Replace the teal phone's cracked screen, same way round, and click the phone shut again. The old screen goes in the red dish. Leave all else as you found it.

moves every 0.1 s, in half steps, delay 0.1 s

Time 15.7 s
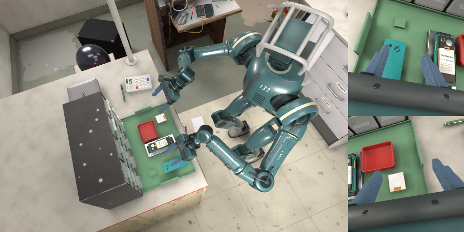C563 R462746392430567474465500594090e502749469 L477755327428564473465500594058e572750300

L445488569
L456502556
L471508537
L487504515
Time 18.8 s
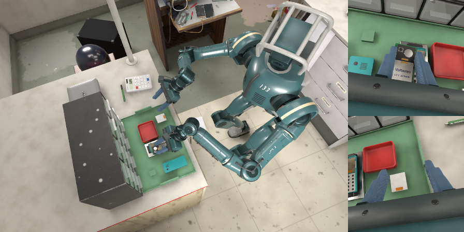C563 R462746389430567474465500594066e501748467 L464753334425563480475501597033e563748307

R504512399e504472425 L550498428500522500500
R503514395498498502500e513486413 L543500440500522500500e572498452
R503514393498498504500e519490412 L534500455500522500500
R505518393e523476414 L518500474500514500500
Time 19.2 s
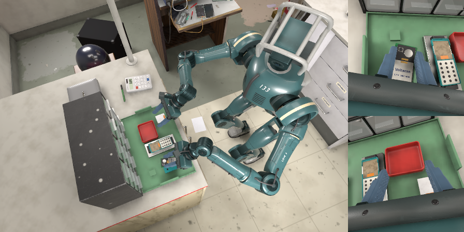C563 R462749368429565474465500594066e502741451 L475752319423563493492501600033e580748294

R504520397e529476415
R503524415498498504500e528486429 L500500500
R503526436e522486454
R503518466498500502500e512488477
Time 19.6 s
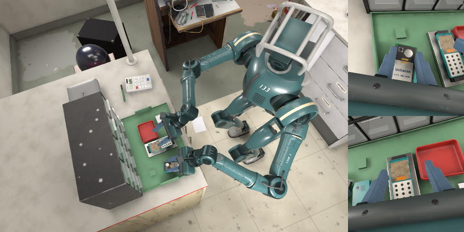C563 R462753347427563473465499594066e508737434 L477752316422563498499501600033e584748292

R501506488
hold
hold
R482522499500498500488
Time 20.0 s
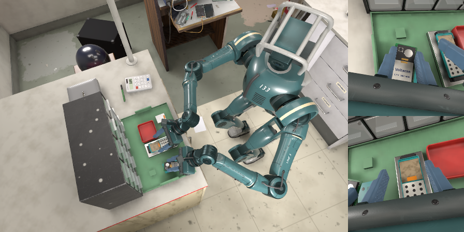C563 R462755343427562473465500594066e510735430 L477752316422563498499501600033e584748292

R468540497
R476534498
R494516498
hold
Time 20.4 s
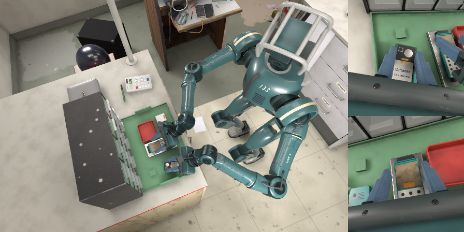C563 R458761342427562472464500593054e510738430 L477752316422563498499501600033e584748292

hold
R500500500500500502500
R500500500500500502460
R500500500500500500460
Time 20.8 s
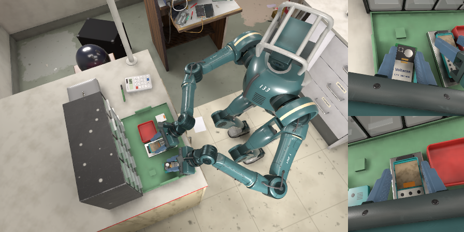C563 R458762342427562472464499593054e510739430 L477752316422563498499501600033e584748292

R500500500500500500460
R500500500500500500460
R500500500500500500490
R500500500500500500490
R500500500500500500490
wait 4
R500492500
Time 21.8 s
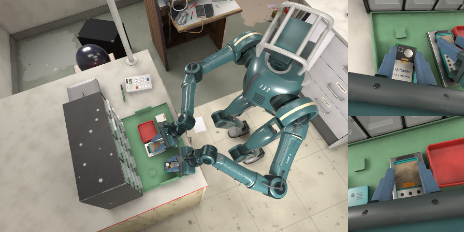C563 R458762342426562472464499593042e510739430 L477752316422563498499501600033e584748292

R498484504
R490474521
R476472544
R463480567
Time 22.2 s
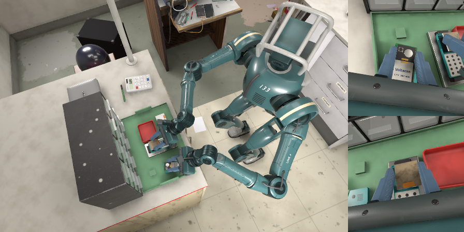C563 R456758345426562472464499593042e509737432 L477752316422563498499501600033e584748292

R458494580
R464508571
R472516550
R486514525
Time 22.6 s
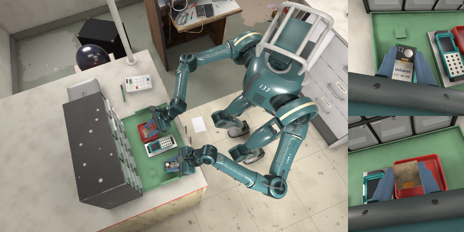C563 R449757361427562472464499593042e503738446 L477752316422563498499501600033e584748292

R495506508
hold
hold
R500516500
R500530500
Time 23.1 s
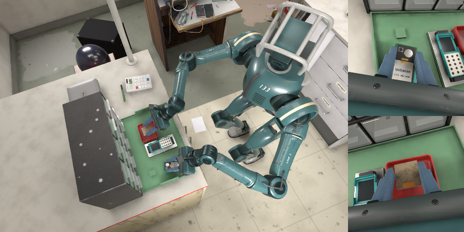C563 R447759363427562472464499593042e502739449 L477752316422563498499501600033e584748292

R500532500
R500524500
R500516500500500502500
R500512500
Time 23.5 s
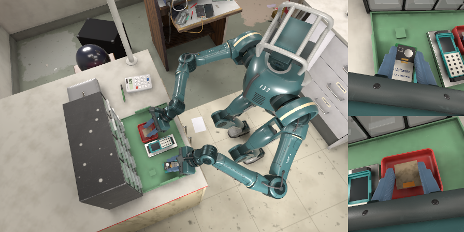C563 R447765363427562472464499593042e502742450 L477752316422563498499501600033e584748292

hold
hold
hold
R500500500500500500514
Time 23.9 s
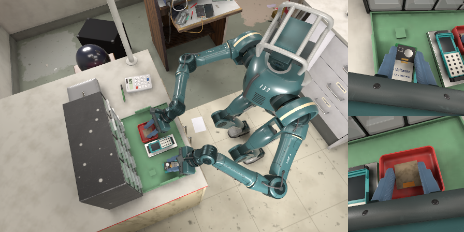C563 R447766363426561472464499593042e503743450 L477752316422563498499501600033e584748292

R500500500500500500511
hold
hold
R502488506
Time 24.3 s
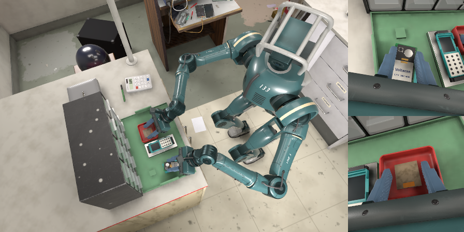C563 R447766363426561472464499593053e503743450 L477752316422563498499501600033e584748292

R509464511
R522450526500500500509
R540454545
R551468558
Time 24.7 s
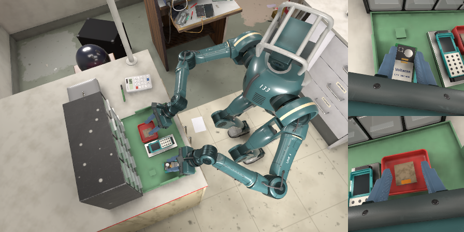C563 R451759367426561472464499593053e502740453 L477752316422563498499501600033e584748292

R558484566
R553500560
R542510549
R527512532500500498500
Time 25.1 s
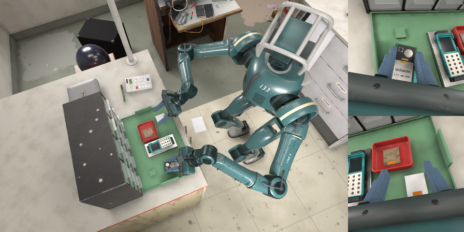C563 R463756379426561472464499593062e500740465 L477752316422563498499501600033e584748292

hold
R502504504500500500500
R502502500
hold
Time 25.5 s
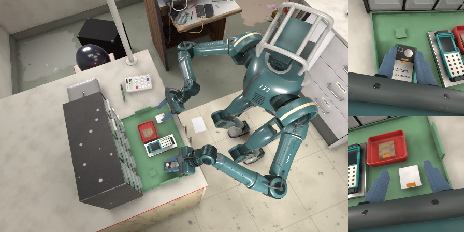C563 R465757382427562472464500593062e500742470 L477752316422563498499501600033e584748292

R496516498500500500492
R490544497
R490552497
R494532498
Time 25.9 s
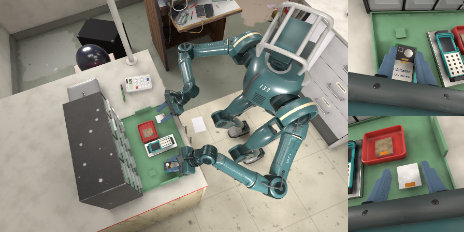C563 R464763382427562472464499593054e501744470 L477752316422563498499501600033e584748292

R498512500
hold
hold
R500500500500500500460
R500500500500500500460
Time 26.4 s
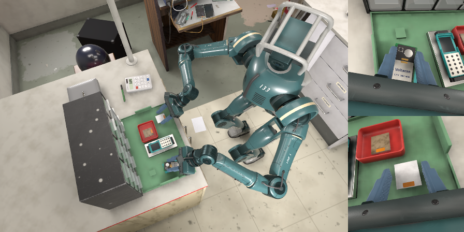C563 R464766382427562472464499593054e501746470 L477752316422563498499501600033e584748292

R500500500500500500460
R500500500500500500460
R500500500500500500490
R500500500500500500490
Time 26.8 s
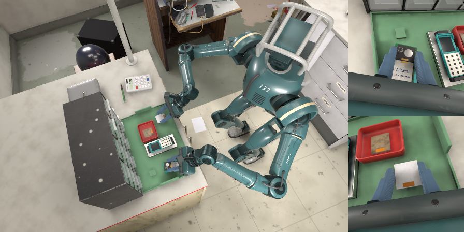C563 R464766382427562472464499593042e501746470 L477752316422563498499501600033e584748292

R500500500500500500490
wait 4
R499476482498500498500
R497456462
R495454436
R491466416498500500500
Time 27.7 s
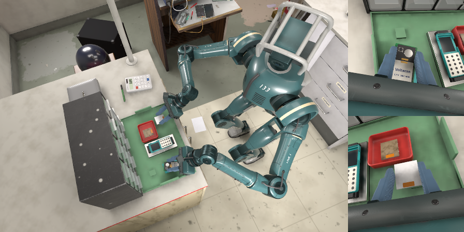C563 R463760376427562471464501593042e501744466 L477752316422563498499501600033e584748292

R488478405496500498500
R488488403
R488496403
R490506406496500500500
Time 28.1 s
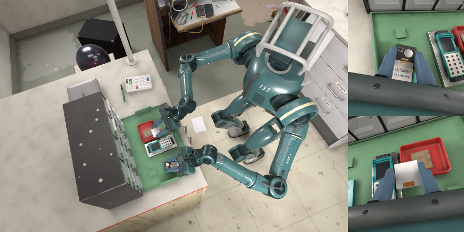C563 R460756356427562471464502593042e503739447 L477752316422563498498501600033e584748292

R492514428
R494520454496498500500
R498514478
R499506492
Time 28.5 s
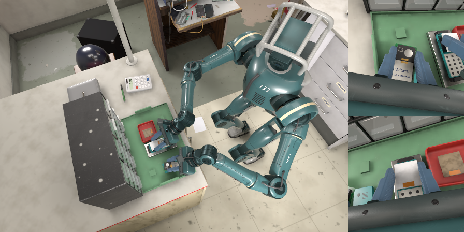C563 R458759343428562469464505593042e508739432 L477752316422563498499501600033e584748292

hold
hold
R500508502
R498512502502500502500
R498510502
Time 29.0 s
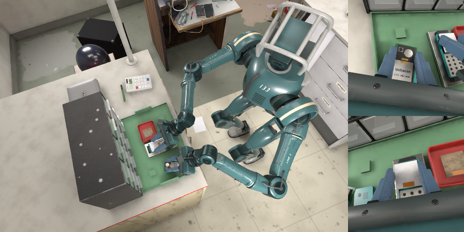C563 R458760342428561468463505593042e509739432 L477752316422563498499501600033e584748292

R498504502
R500504502506500498500
R500506500512500495500
R500504498510500497500
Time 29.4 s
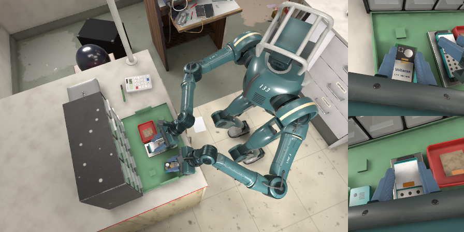C563 R458761343428562470463502593042e509740432 L477752316422563498499501600033e584748292

R498502498
R498502500498500504500
R500502500497500508500
R500504500
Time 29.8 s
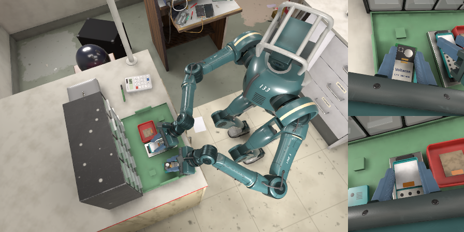C563 R458762342428563472464499593042e510739430 L477752316422563498499501600033e584748292

hold
R500502500
hold
R500502500500500500514
R500502500500500500511
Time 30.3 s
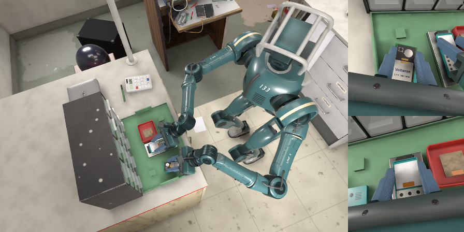C563 R458762342426561472463499593042e509739431 L477752316422563498499501600033e584748292

hold
hold
R500496500
R502486500
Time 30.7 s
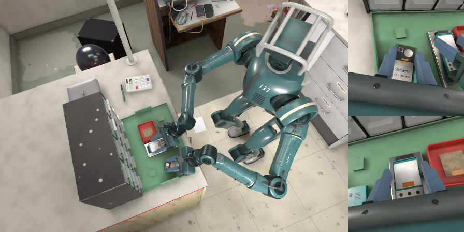C563 R458762342426561472463499593053e509740431 L477752316422563498499501600033e584748292

R502476504500500500537
R503464532500500498500
R501458566 L496500504
R499464590502500496500 L482496524500490498500
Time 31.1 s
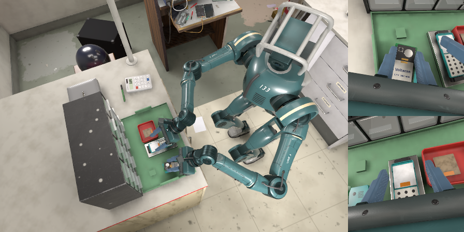C563 R458756347426562472464499593071e508738433 L477752316422563498499501600033e584748292

R500472598 L468496545500480498500
R501478604502500496500 L455496566498478498500
R503480606 L448498575498478498500
R503482606502502496500e488494597 L446504577498476498500
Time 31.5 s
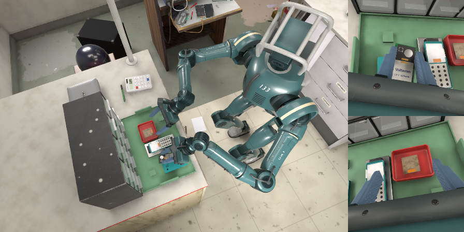C563 R459751368428564472463499593090e502737452 L469752327424564488486502599033e574747298

R502486602502502496500 L450512572498476498500
R501488590502500496500 L462522555496478498500
R502492572502500496500 L479526532496480500500
R501496540 L491518513500486500500
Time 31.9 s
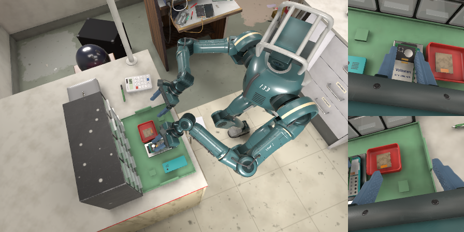C563 R460747389430566473464500593090e500736472 L460755341428565473469504595033e558745313

hold
L500500500500500500500
hold
L500502500
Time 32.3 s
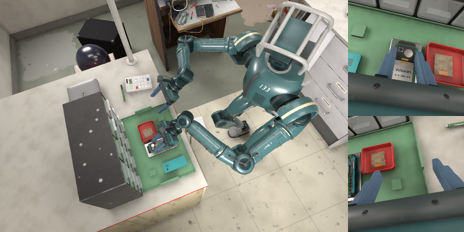C563 R460747392430566473464500593090e501736476 L459756341429564470465504593033e556746316

L500508500
L500512500
L498508502
L496504502
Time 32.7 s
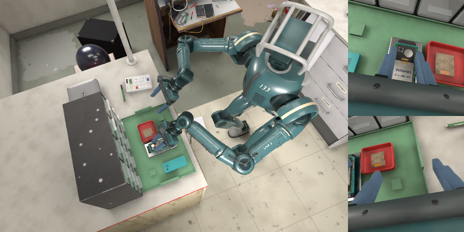C563 R460747392430566473464500593090e501736476 L459758341429564471465504594033e556747316

L498504500502500502500
L502504500506500505500
L502506500
L500508500
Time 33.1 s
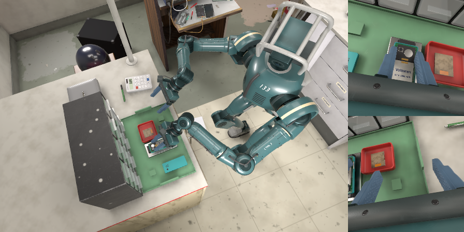C563 R460747392430566473464500593090e501736476 L459758342428563472465501594033e557748315

hold
hold
L500504500
R500500500 L500502500
L500500500
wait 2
L500500500500500500514
L500500500500500500510
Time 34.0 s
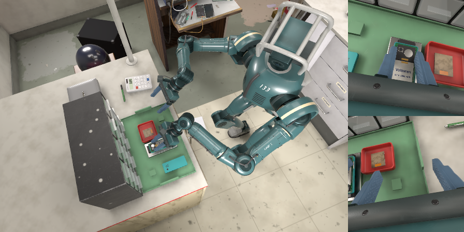C563 R460747392430566473464500593090e501736476 L459758342428563472465501594033e557748315

hold
hold
L500496500500500500523
L500488500
